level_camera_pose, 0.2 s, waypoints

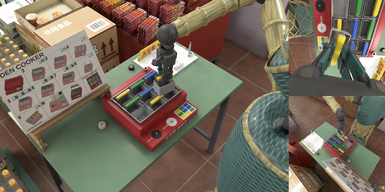R 95 956 977, 1 100 0, -50 1 87, 16. Base. Camera 1233, 0 75 66, 100 0 0
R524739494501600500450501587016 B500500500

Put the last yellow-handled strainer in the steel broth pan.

R512737484500600500435500576000
